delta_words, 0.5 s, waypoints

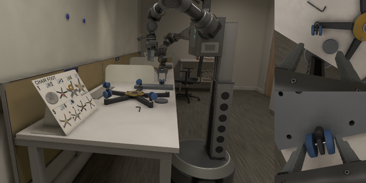R 253 356 1963, -1 100 -6, -99 0 16, 59. L 88 98 1316, 0 100 0, -23 0 97, 65. Base. Camera 429, 0 24 97, 100 0 0

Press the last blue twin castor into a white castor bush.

R down 8 near 1 tipaway 1 L down 1 ccw 1 B500500500
